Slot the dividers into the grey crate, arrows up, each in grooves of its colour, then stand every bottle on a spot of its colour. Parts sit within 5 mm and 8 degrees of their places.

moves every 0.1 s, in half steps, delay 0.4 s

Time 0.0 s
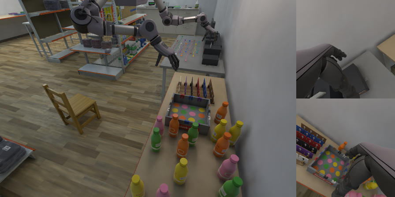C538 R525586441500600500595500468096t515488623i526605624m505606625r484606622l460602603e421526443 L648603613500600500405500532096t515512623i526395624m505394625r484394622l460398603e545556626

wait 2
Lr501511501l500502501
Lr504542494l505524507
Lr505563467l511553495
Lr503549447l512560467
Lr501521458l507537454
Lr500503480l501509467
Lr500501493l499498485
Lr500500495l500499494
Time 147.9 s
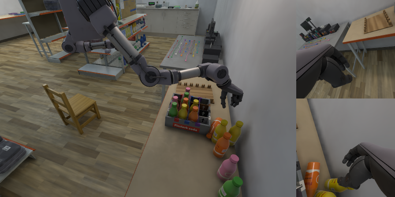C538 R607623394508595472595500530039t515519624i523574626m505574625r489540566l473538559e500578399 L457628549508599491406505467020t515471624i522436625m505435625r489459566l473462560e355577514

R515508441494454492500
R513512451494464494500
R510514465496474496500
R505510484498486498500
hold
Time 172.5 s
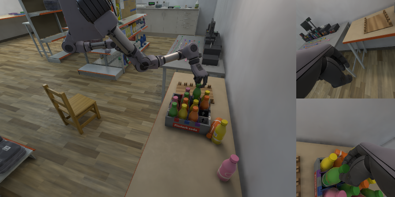C538 R580624443500600500552500415021t515530624i522565625m505566625r488543556l472540550e489580442 L457628549508599492406505467020t515471624i522436625m505435625r489459566l473462560e355577514

hold
hold
R500498500t502515495i499492497m500492497
R500496500t499500500i500499500m500499500
Rt500499500i500501500m500501500
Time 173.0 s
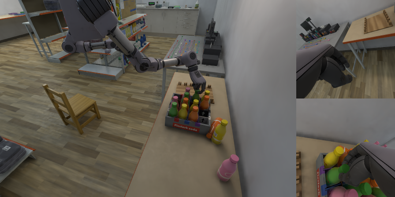C538 R580633443500600500552500415021t516529624i522565625m505566625r488543556l472540550e489581441 L457628549508599492406505467020t515471624i522436625m505435625r489459566l473462560e356577514

hold
Rt500501500i500501500m500501500
Rt500500499i500501500m500501500
R500498500t500496500i500505500m500505500
Rt500492500i501507500m500507500r500498505l500499504
Rm500505500r500499505l500499505
Rt499496500i500502500m500502500r500499505l500499504
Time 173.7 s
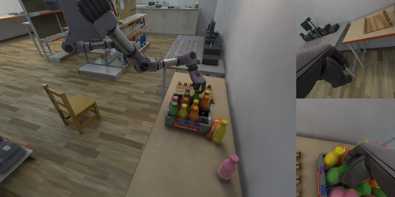C538 R580632443500600500552500415026t516526624i522567625m505568625r488543556l472540550e488581441 L457628549508599492406505467020t515471624i522436625m505435625r489459566l473462560e355577514

R500484500t499500500r500499505l500499504
R500458500r500499505l500499504
R502440492l500499504
R503438476
R503454446500498500500
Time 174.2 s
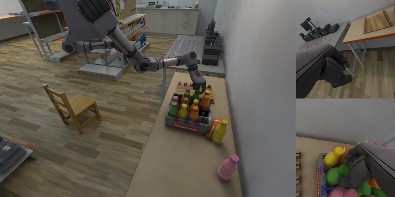C538 R580632443500600500552500415040t515519624i523574625m505574625r489541561l473539555e488581441 L457628549508599492406505467020t515471624i522436625m505435625r489459566l473462560e355577514

R505478412500496500500
R505494383500494500500
R507498373498494500500
R506500369498494500500
R508500367500494500500
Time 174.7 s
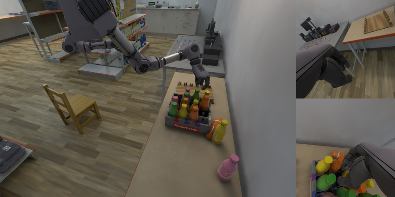C538 R580619436500600500553500415039t515520624i523574625m505574625r489540566l473538560e488582438 L457628549508599492406505467020t515471624i522436625m505435625r489459566l473462560e355577514

R506500367500494500500
R506498369500496500500
R506500369500496500500
R508500367500494500500
R506502367500494500500
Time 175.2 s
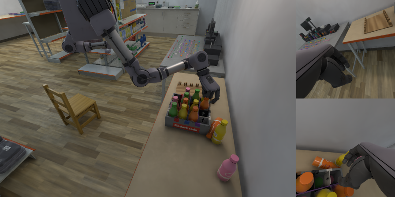C538 R582618402500600500558500418039t515520624i523574625m505574625r489540566l473538560e488586412 L457628549508599491406505467020t515471624i522436625m505435625r489459566l473462560e355577515

R506502369500494500500
R506504371
R508508371498496500500
R506514371498494500500
R507518377500494498500
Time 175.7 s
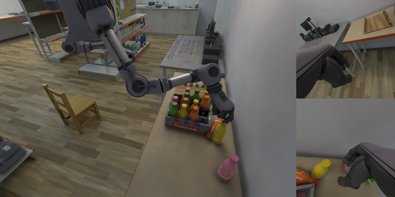C538 R584619367500600500562500421039t515520624i523574625m505574625r489540566l473538560e487581381 L457628549508599491406505467020t515471624i522436625m505435625r489459566l473462560e355577515

R504524398500496498500
R504530430
R502528464
hold
R500504498
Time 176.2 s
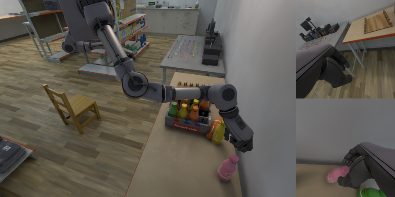C538 R586622333500600500565501424039t515520624i523574625m505574625r489540566l473538560e487569362 L457628549508599491406505467020t515471624i522436625m505435625r489459566l473462560e355577515

hold
hold
hold
hold
R500502502
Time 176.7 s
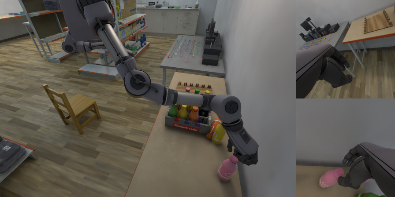C538 R586626325500600500566500425039t515520624i523574625m505574625r489540566l473538560e489567362 L457628549508599492406505467020t515471624i522436625m505435625r489459566l473462560e355577514

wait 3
R500510502500498500500
R500524502t500502500i500499500m500498500
R498536502t500505500i500495500m500495500
R500536500m500495500
R500524500t500504500i500495500m500495500
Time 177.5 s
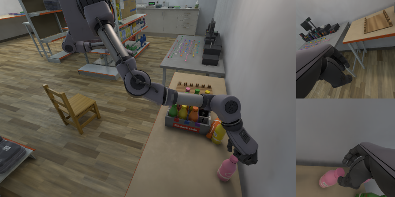C538 R586626326500600500566500425039t515520624i523574625m505574625r489540566l473538560e490567362 L457628549508599492406505467020t515471624i522436625m505435625r489459566l473462560e356577514

Rt500504500i500495500m500495500
Rt500504500i500495500m500495500
Rt500504500i500495500m500501500
Rt501505499i500498499m500497499
Rt502517495i499492497m500491496r500500498l500500498
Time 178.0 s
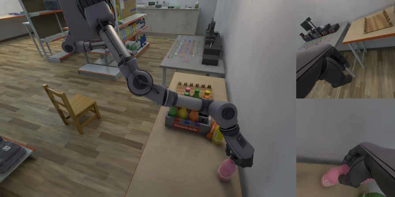C538 R586634326500600500566500425029t515525624i522569625m505569625r489540566l473538560e492569366 L457628549508599492406505467020t515471624i522436625m505435625r489459566l473462560e356577514

Rt502523492i499489496m500487495r500500497
Rl500500497
Ri499488497r500500497
Rm500487496r500500497l500500498
R500498498t502522493l500500498
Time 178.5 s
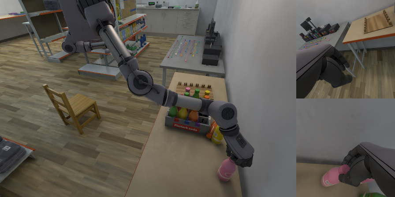C538 R586634326500600500566500425023t515528624i522565625m505566625r489540565l473538559e492569366 L457628549508599492406505467020t515471624i522436625m505435625r489459566l473462560e355577514

Rt502523492i499488496m500487495r500500497l500500498
R500498498t503524492l500500498
Rt503525491i499488496r500501497l500501498
Rm500487494l500501498
Rt503526491i499487496r500501498l500501498
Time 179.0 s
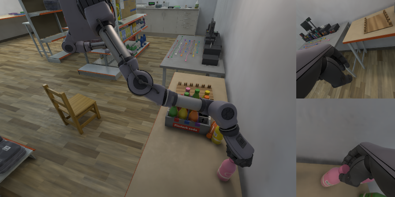C538 R586634326500600500566500425021t515528624i522564625m505565626r489540560l473538555e492569366 L457628549508599492406505467020t515471624i522436625m505435625r489459566l473462560e356577514

R500492498t503527490m500486494r500501499
R500482498r500501499l500501499
R500458500t503528490r500501499l500501499
R502428502t503530488i499485495m500485493
R501398510t504531488m500484493
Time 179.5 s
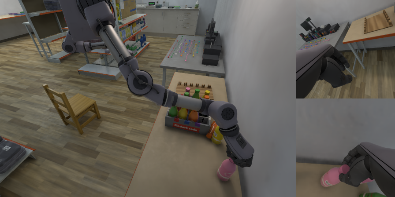C538 R586634326500600500566500425021t515528624i522564625m505565625r488541557l473539552e492569366 L457628549508599492406505467020t515471624i522436625m505435625r489459566l473462560e356577514

R497380524
R495382550
R493392577
R490414597
R488430609
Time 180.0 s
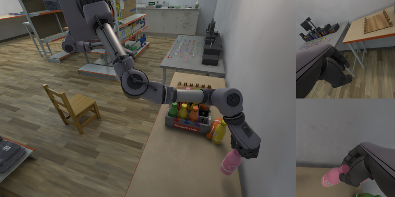C538 R586617327500600500566499425021t515529624i522564625m505565625r488543555l472540551e487565358 L457628549508599491406505467020t515471624i522436625m505435625r489459566l473462560e355577514

R487446621
R487462627
R488474631
R488480633
R486488635
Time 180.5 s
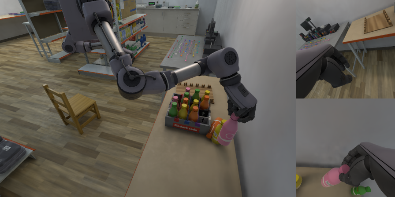C538 R583593350501600499566499425021t515529624i522564625m505565625r488543555l472540551e486560352 L457628549508599492406505467020t515471624i522436625m505435625r489459566l473462560e356577514

R486494633
R486498633
R488498635
R488498633
R488498629
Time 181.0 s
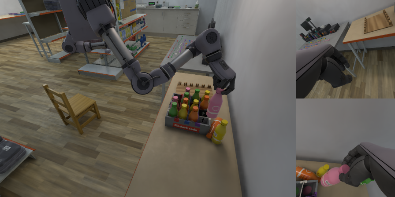C538 R579587385501600500566499425021t515529624i522564625m505565625r488543555l472540551e492578382 L457628549508599492406505467020t515471624i522436625m505435625r489459566l473462560e356577514

R487500615
R489500589
R495498554
R499498522
hold
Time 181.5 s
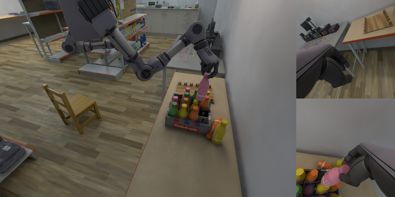C538 R576587419500600500566500425021t515529624i522564625m505565625r488543555l472540551e492583422 L457628549508599492406505467020t515471624i522436625m505435625r489459566l473462560e356577514

hold
hold
hold
R502522500498500502500
R504550502
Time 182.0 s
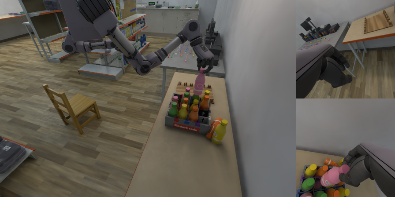C538 R575587429500600500566500425021t515529624i522564625m505565625r488543555l472540551e490582435 L457628549508599492406505467020t515471624i522436625m505435625r489459566l473462560e356577514

R502580502498500502500
R502598500
R500612498
R500608500
R500608500
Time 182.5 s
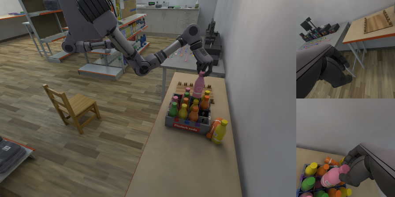C538 R575594429499600499566500425021t515529624i522564625m505565625r488543555l472540551e489583434 L457628549508599492406505467020t515471624i522436625m505435625r489459566l473462560e355577514

R500604500
R500578500
R500544500
R502518500
hold
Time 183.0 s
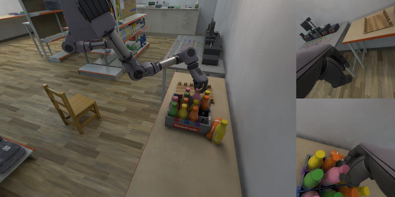C538 R575624429498600499566500425021t515529624i522564625m505565625r488543555l472540551e481587430 L457628549508599492406505467020t515471624i522436625m505435625r489459566l473462560e355577514

hold
hold
R500498500t502516495i499492498m500492497
R500494500t499500500i500499500m500499500
Rt500499500i500501500m500501500
hold
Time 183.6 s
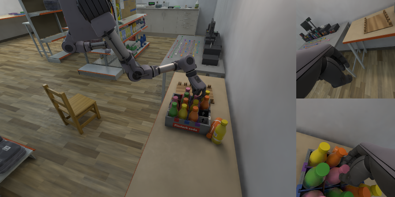C538 R575633429499600499566500425021t515529624i522564625m505565625r488543555l472540551e480588429 L457628549508599492406505467020t515471624i522436625m505435625r489459566l473462560e356577514

Rt500501500i500501500m500501500
Rt500500499i500501500
Rt500496500i500505500m500505500r500500501
Rt501492500i501508500m500507500r500498505l500499504
Rt501494500i501506500m500506499r500497506
Rt500497500m500502499r500498507l500499504
